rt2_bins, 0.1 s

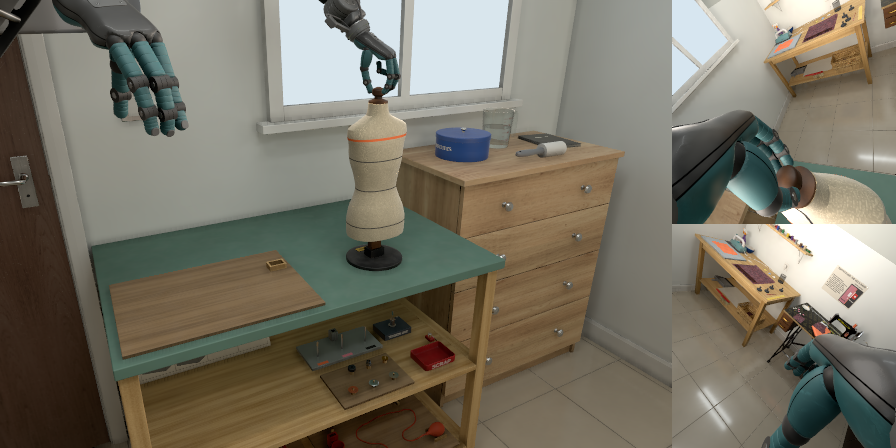R 456 -232 553, 2 7 -100, 97 -25 0, 96, tips 15 -12 123, 21 106 124, 4 106 125, -13 107 122. L 393 588 484, 0 0 -100, -100 -9 0, 24, tips 16 -28 124, 23 -66 125, 6 -66 125, -10 -41 60. Base. Camera 896 -635 649, -42 82 -38, 89 45 -1

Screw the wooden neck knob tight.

0 128 128 128 128 128 128 0 128 128 128 128 128 128 128 128 128 128 128 128 128 128 128 128 128 93 232 128 127 127 128 128 128 128 128 128 128 128 128 128 128 128
